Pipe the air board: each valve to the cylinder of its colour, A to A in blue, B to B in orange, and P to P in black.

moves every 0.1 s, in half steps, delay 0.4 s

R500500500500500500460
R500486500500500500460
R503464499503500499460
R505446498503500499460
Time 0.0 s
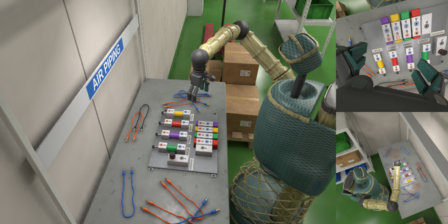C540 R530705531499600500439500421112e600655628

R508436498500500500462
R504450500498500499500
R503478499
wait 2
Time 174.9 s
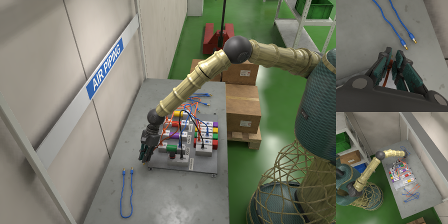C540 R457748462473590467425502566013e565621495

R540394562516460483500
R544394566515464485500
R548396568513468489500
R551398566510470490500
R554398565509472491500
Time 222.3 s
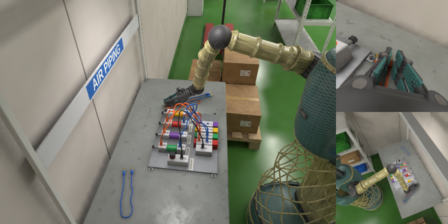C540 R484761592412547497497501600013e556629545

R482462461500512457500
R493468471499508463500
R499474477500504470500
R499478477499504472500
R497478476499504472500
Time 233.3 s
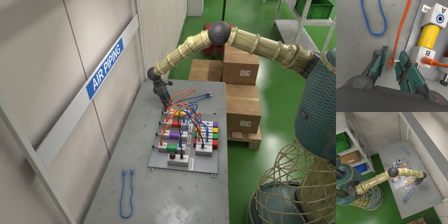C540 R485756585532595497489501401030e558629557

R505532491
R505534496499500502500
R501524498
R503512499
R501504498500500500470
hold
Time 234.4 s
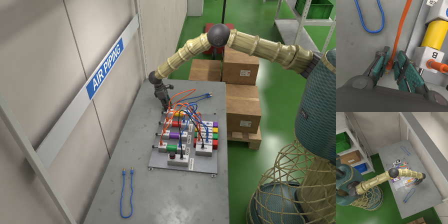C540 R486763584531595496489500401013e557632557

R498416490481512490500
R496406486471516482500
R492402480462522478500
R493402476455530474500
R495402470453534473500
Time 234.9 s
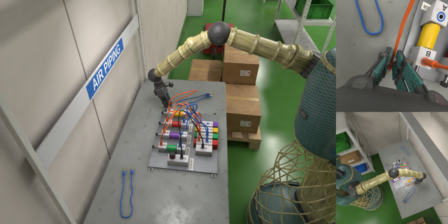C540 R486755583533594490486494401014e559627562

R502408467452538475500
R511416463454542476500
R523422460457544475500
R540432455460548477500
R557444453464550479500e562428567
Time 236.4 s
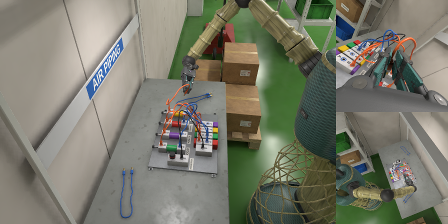C540 R520708552487521403408462504013e600601612

R535546442489544487500e514598564
R515546451490542490500e481592535
R501546460491540491500e435558486
R492548464491542491500e392530438
R485552469490546488500e371524407
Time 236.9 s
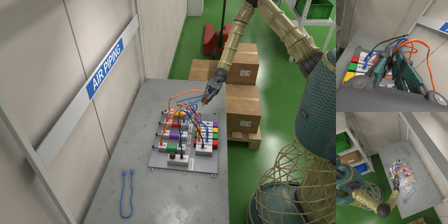C540 R544718533444511418418477552013e619617638

R483556477490550490500e367536396
R482554483490550493500e388562416
R479554489490546493500e420586446
R478550491492534494500e453590477
R480542491495522497500e469572486
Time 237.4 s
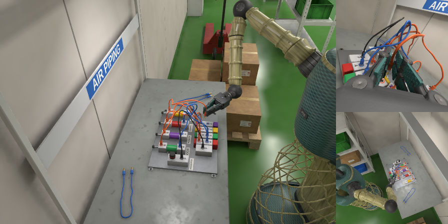C540 R542731524417511445445491583013e592628622

R488524496498510499500e482538486
R497508496e496514495
Re500500500
hold
hold
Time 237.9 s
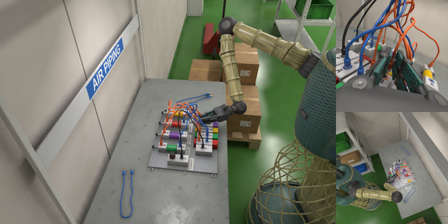C540 R536743522404512473473500596013e579645615

hold
R500504500
R501510503
R501512503
R500512500
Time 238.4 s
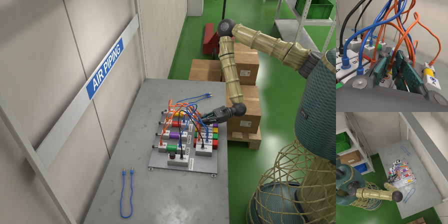C540 R536744521404512474474499596013e578647614

R501512498
R501512498501502498500
R498510499
hold
hold
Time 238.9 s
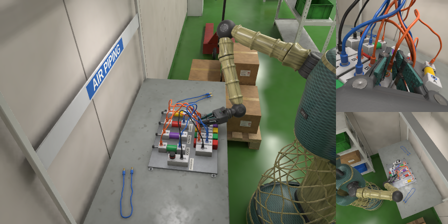C540 R536746522404512474474499596013e578649614

R500518500500500496500
R497526501
R497526501
R497528501501500494500
R497528501
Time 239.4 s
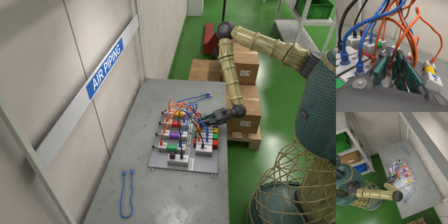C540 R536748521404512475474500597013e577650613

R500522500502500492500
R502510501501500498500
R502502501498502504500
R502496501
R500494500498502508500
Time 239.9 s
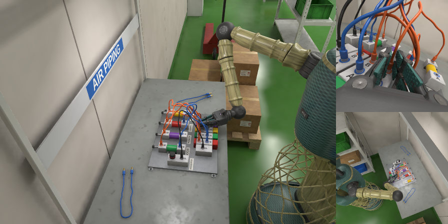C540 R536749521404513475474500597013e576651613

R500492500
R500492500498502508500
hold
hold
R500494500500502504517
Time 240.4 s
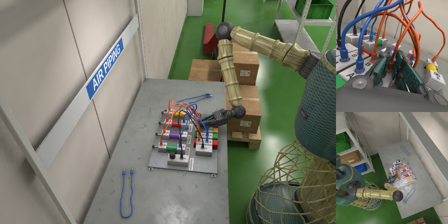C540 R536750522404513474474500597013e577651613

hold
hold
R500500500499500502500
R512496504499498502500
R535486512497494501500
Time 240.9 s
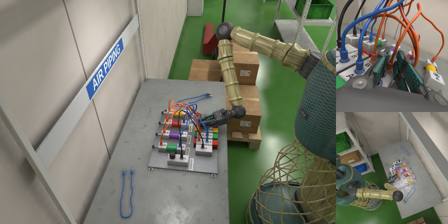C540 R536749522404512475474500597027e577651613

R548482521496484498500
R547486532495472497500
R537492542493460496500e579446569
R527498555491450495500e584434563
R521502563493446496500e564426534
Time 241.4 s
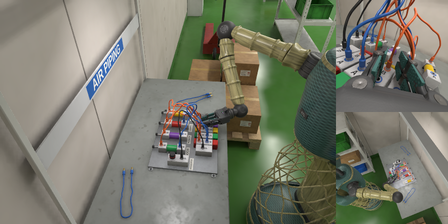C540 R542747524406511469469501595030e582649619

R515506567496446495500e540432510
R508508566497446496500e519444494
R507506567498444499500e493454474
R508504570500440500500e472464458
R506502569502438501500e457474448
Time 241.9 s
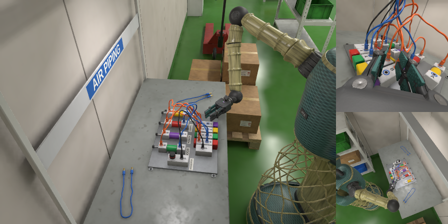C540 R550746538426510434434508575030e597635630

R506500566504438502500e451490447
R507500563503438504500e448504448
R507498563503438506500
R507500565502438508500
R506498566502438508500
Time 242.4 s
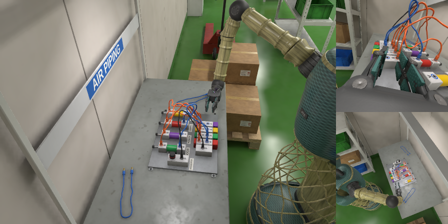C540 R553747557472511405405509529030e595624623

R506498566504438509500e456522454
R503498567506438510500e456522452
R501498571506438510500e460524456
R503498576503440511500e466524462
R501502584503440511500
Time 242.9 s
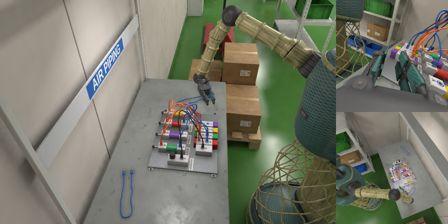C540 R555746577533515407406502467030e581628609

R498504589505438512500
R496506588505438512500e470520459
R496508584503438511500e466518448
R496510575503438511500
R495512561506436510500
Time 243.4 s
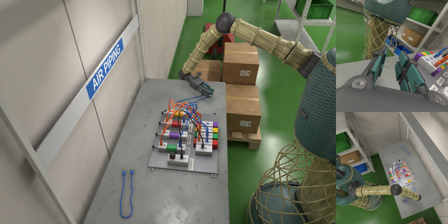C540 R556746597572524435434497425030e573633601

R496514546506436510500
R497516532504438509500
R496518520502444508500
R496520512503450506500
R497526505503460506500
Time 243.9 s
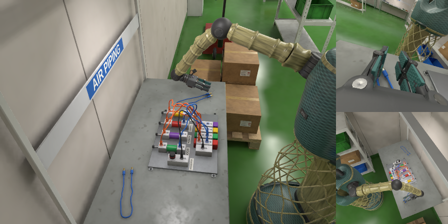C540 R555749618593533485486497401030e566636589

R499528502502472505500
R500516500501484503500
R500504500
hold
hold
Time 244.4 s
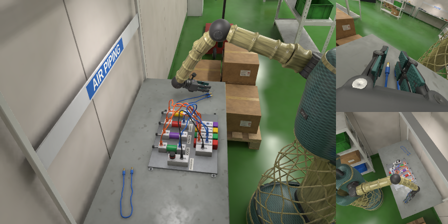C540 R554755623588539527530500404030e561633575

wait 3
R501498498
hold
hold
R501502498500500500493
R502518496502500496500
R501534494
R501534494502500496500
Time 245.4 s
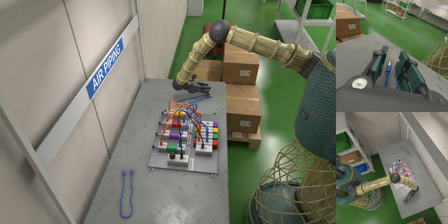C540 R554757623587539531534500406030e560633573

R501524498
R503514499
R503508499499500502477
R503504499
hold
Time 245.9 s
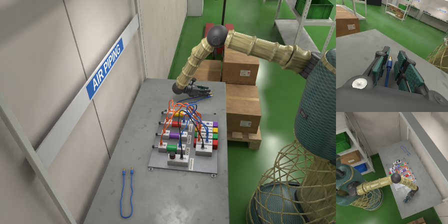C540 R554764622588536532534501406023e558640571

hold
R501500498
R499482497492494502500
R494464494485486503500
R487458486475476505500e522432509
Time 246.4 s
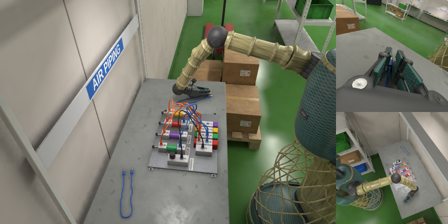C540 R555764622587537532534501406013e558641572

R480464478468470506500
R469470470460464506500
R460474461456460506500
R454472455453458507500
R452472450452458509500
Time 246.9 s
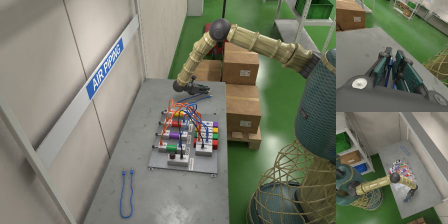C540 R552757619580546538549486414013e562627573

R451472447452460509500
R450472444453460507500e544460550
R448472441453460507500
R447472438453460507500
R447470433451460508500
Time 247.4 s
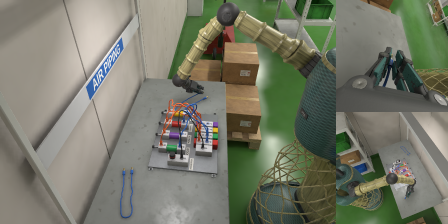C540 R539749607559569541579460453013e572610580

R446470431451460508500
R446470431453460507500
R446472431453460507500
R449476430452460506500e519534562
R454482433452460506500
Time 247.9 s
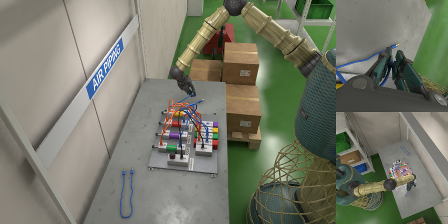C540 R526742591542586527590456502013e581605591

R463494442451462508500
R473508452452464506500
R487522464457466504500
R499534477466472505500
R507544483476482503500
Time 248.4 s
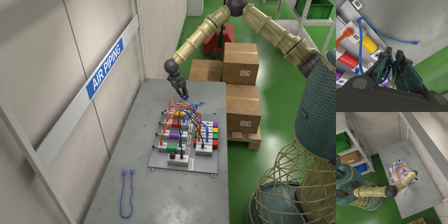C540 R510735571530595497579477557013e587614608

R511546488486490501500
R508530493493496501500
hold
hold
hold
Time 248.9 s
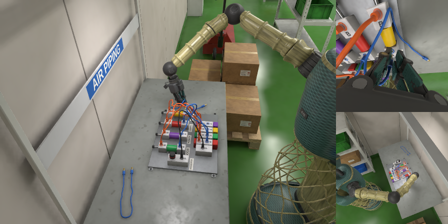C540 R509743565529593478564498577013e587626616

R501504498
R499510497
R499512497
R501514498
R503516499501500503500
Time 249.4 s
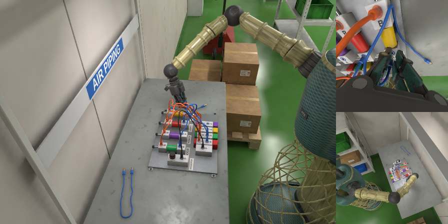C540 R510746564529593477563500578013e587629618

R503518499503500504500
R501524498503500504500
R502532496503500504500
R504536497504500505500
R504538497
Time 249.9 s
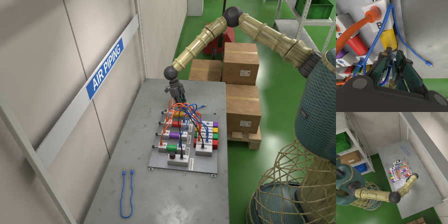C540 R510750564528593477563500578013e586630617

R503536499504500505500
R500532500
R500518500502502501500
R500504500498502499500e504510509
R500498500496502498500
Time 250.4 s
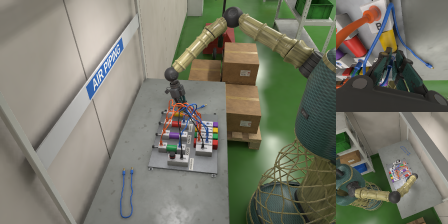C540 R510752564528594478562500578013e585631616

R500494500
R499492497500500500500
R499492497
hold
hold
